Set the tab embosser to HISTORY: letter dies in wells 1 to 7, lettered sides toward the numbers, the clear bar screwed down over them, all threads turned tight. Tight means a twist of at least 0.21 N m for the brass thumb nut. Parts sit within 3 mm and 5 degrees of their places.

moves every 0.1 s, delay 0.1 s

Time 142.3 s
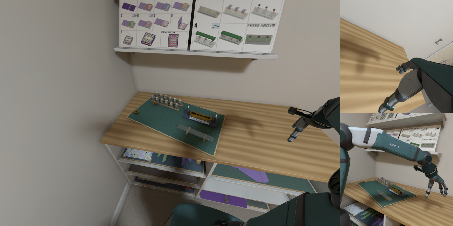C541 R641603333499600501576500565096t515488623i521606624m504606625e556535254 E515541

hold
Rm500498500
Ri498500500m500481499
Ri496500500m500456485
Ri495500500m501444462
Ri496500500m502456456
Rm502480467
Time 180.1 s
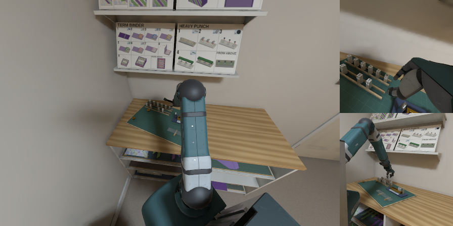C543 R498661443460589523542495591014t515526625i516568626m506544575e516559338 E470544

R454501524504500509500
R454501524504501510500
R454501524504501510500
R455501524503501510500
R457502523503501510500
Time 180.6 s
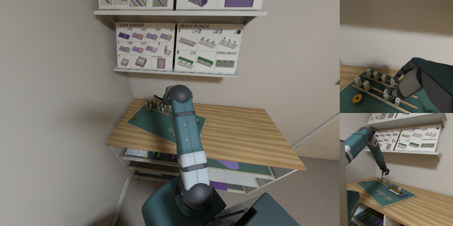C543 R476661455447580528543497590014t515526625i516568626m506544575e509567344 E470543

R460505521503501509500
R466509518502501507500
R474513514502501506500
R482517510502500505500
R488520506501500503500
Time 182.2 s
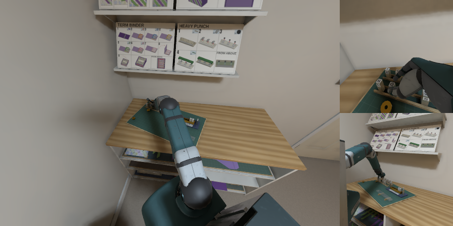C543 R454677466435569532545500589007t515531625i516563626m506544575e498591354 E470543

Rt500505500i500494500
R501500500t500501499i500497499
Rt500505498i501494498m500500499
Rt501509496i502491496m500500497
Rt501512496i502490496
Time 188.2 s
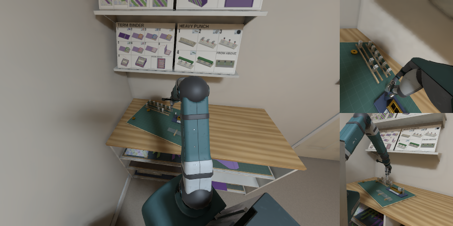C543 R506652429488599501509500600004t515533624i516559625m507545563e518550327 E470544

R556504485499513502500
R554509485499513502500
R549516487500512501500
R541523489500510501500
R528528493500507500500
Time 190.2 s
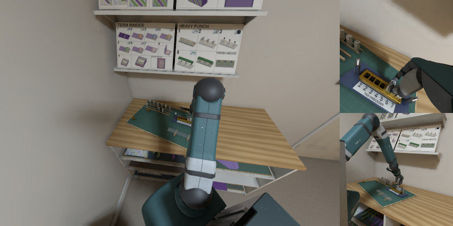C543 R540671420482598506542502591004t515533624i516559625m507545563e531553331 E470543

R501510500
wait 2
R500500500
hold
Rt501508498i501492498
Rt500503499i500497499
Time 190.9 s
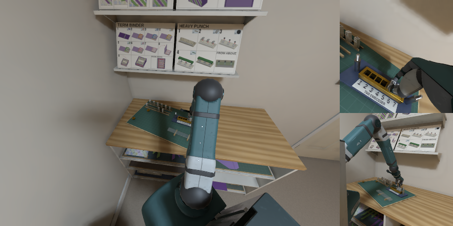C543 R540675420482598506542502591004t515533624i516559625m507545563e531555333 E470543

Rt500499500i500501500
Rt500497500i500503500
Rt500496500i500504500
hold
Ri499503500m500500502
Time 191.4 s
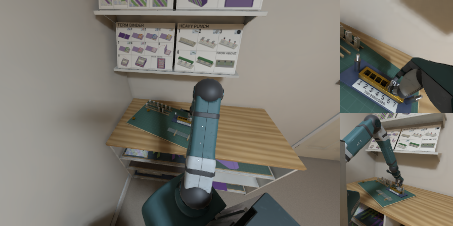C543 R540675420482598506542502591009t515530624i516563626m507545563e531555333 E470543

hold
Rm500499507
R500498500m500499504
R500496500m500499507
R500496500m500500505
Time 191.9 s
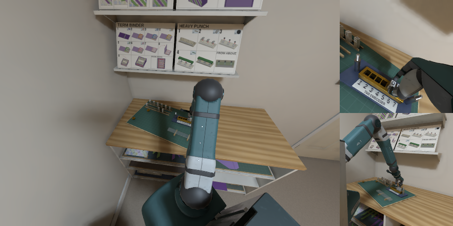C543 R540675420482598506542502591011t515529624i515565626m507544568e531555333 E470543

Rm500500505
hold
hold
R500490500t500498500i500502500m499500501
R498479501
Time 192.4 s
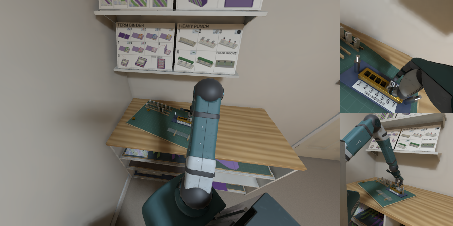C543 R540674420482598506542502591011t515528624i515565626m507544573e531555333 E470543

R488472506502501502500
R476473513503501504500t501499500
R464482520504500505500
R456491524505500507500
R452498526505501508500
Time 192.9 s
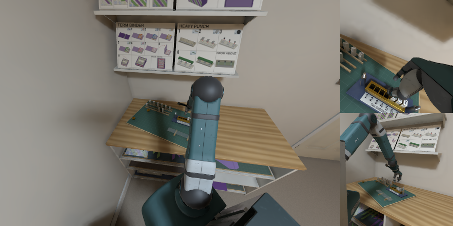C543 R529662426476596511542500591014t515526624i515567626m506544574e526552330 E470544

R451500526505501508500
R451500527505500508500
R451501526505501509500
R453502525505501509500
R455504524504501509500
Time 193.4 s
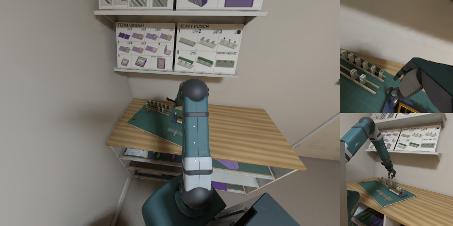C543 R504661440462590519544499590014t515526624i515567626m506544574e517558337 E470543

R462507521503501508500
R469512517503501506500
R478517511503501505500
R485520507
R493518504
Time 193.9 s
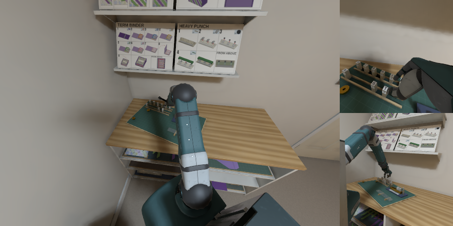C543 R487667449452585524545500589014t515526624i515567626m506544574e511568345 E470543

R497513502
R499507500
R500503499500500500500
hold
hold
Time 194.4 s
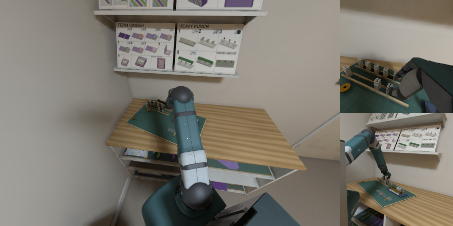C543 R486672450452584524545500589014t515526624i515567626m506544574e511570346 E470543

R498506501
R496512503501500501500t500505500i501494500
R495514503
R496511502t500505500i500494500
R498505501t500504500i500494500
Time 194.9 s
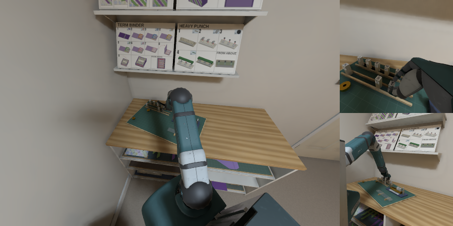C543 R484677451451584525545500589007t515531624i516562626m506544574e510574349 E470543

Rt500504500i500494500
Rt499500500i500497499
Rt500504499i501495498m500500499
Rt500508497i501491496m501500497
Rt501512496i502490496
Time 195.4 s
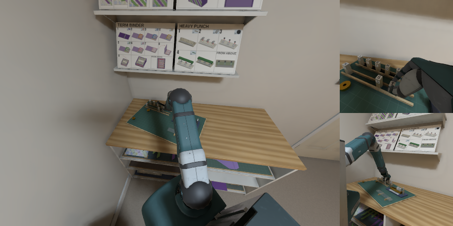C543 R484677451451584525545500589005t515531625i516558625m506544573e510574349 E470543

Rm500500497
Rm500500497
R500499499i501490497m500500497
R501492498m500500497
R503485496
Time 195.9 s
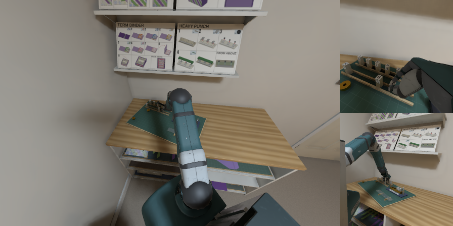C543 R484676451451584525545500589004t515533624i516559625m507544569e510573348 E470544

R508488485500501500500m500500497
R513495474500502500500
R515499469
R514500470500502500500m500500497
R511504476
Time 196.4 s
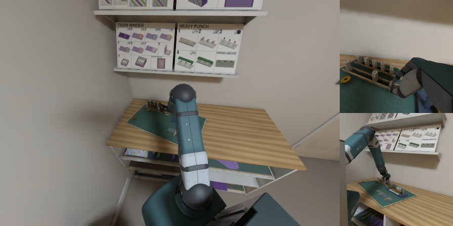C543 R490673439451583526547499588004t515533624i516559625m507544565e513564342 E470543

R508508483
R504509491m500501498
R502508497
R500506499
R500503500
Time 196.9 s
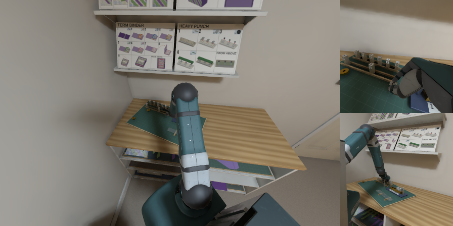C543 R492677434452584527548499588004t515533624i516559625m507545562e513564342 E470544

R500501501498497497500
R499500501497494494500
R499499501496493492500
R499499501496493492500
R499499501497492492500
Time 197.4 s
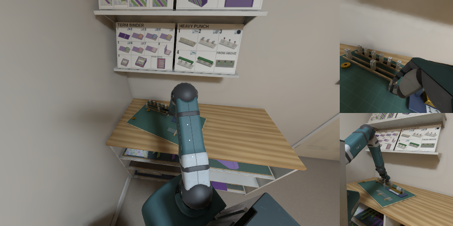C543 R492677434458589519540500591004t515533624i516559625m507545562e513564342 E470543

R499499501497492492500
R499500501497492492500
R499500501497492492500
R499500501498491492500
R499500501498491493500
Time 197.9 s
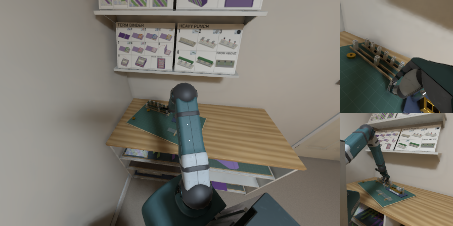C543 R492677434469595509526500596004t515533624i516559625m507545562e513564342 E470543

R498500501498491493500
R499500501499491493500
R499500501499491493500
R499501500499491493500
R499501500499491493500
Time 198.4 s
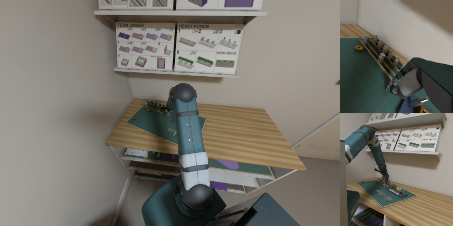C543 R492677435481598502510500599004t515533624i516559625m507545562e512564342 E470543

R499500500500491494500
R499500500500494496500
hold
hold
R501490500
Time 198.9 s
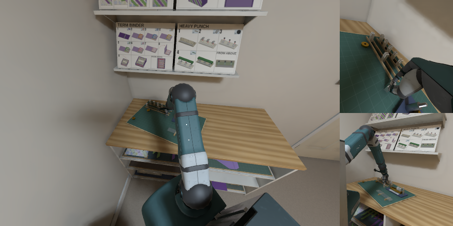C543 R492677435488599501500499600004t515533624i516559625m507545562e512565343 E470543

R502479500500501500500
R504467499
R507462497500502500500
R516459495500504501500
R525461493500506501500
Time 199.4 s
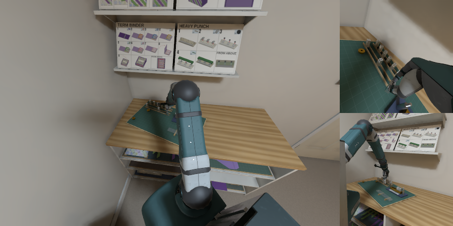C543 R496661433487599501503499600004t515533624i516559626m507545562e514556334 E470543

R534468490499509502500
R542478488499511502500
R547489486500512502500
R550497485500513503500
R550504485500513503500
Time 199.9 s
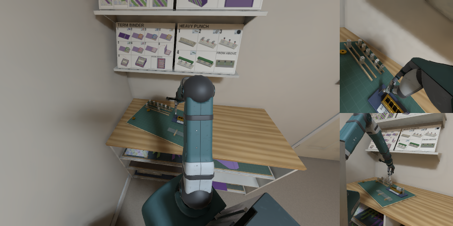C543 R514651428484599504520500598004t515533624i516559626m507545562e520549326 E470543

R547511486500512502500
R540519489500510502500
R532525491499508501500
R521527495500505501500
R511525497500503500500
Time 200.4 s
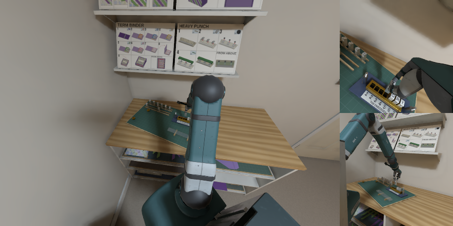C543 R534661422481598507539501592004t515533624i516559626m507545562e528550327 E470543

R505519498
R503513499
R502507500
hold
Rt502509498
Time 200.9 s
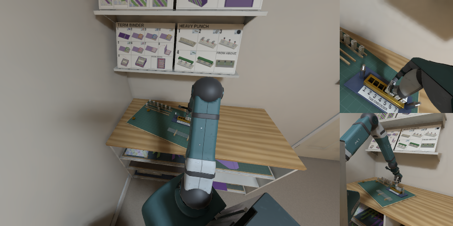C543 R536668421481598507540501592004t515533624i516559626m507545562e529552330 E470543

hold
hold
R499501500501502501500
R498503501502503502500
R498504501
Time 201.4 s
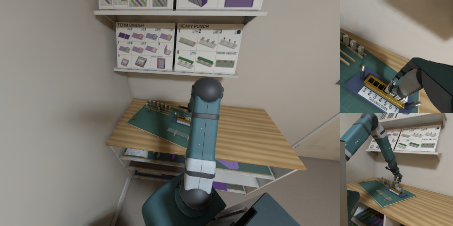C543 R535668422480597509541500591004t516532624i516559625m507545562e529552330 E470543

R499506500
R500509500
R501511500
R501511500
R501509500501501500500
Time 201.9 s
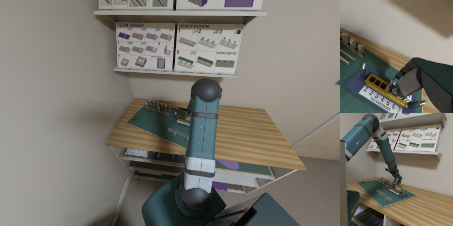C543 R535673422479597509542500591004t516532624i516559625m507545562e529555333 E470543

R501506500
hold
hold
hold
Rt501505499i501495499
Rt500500499i500499500
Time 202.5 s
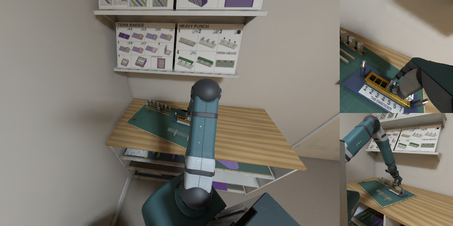C543 R535674422479597510542500591004t516532624i516558625m507545562e530556334 E470543

Rt500498500i500502500
Rt500496500i499504500
Rt500496500
hold
Rt500499500i500503499m500499503
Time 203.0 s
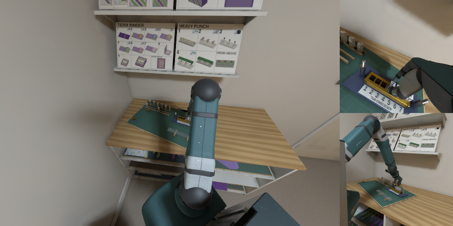C543 R536674422479597510542500591011t515528624i515563626m507545562e530556334 E470543

Rt500501500m500499504
R500499500m500499508
R500496500i500501500m500500505
R500495500m500500503
Rm500500502
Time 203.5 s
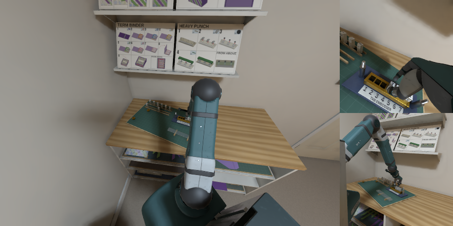C543 R536673422479597510542499591011t516528624i515565625m507544569e530555333 E470543

hold
Rm500500502
Rm499500502
R500495499t500497500i500502500m499500502
R500485500m500500502
R495477503501500501500m500500502
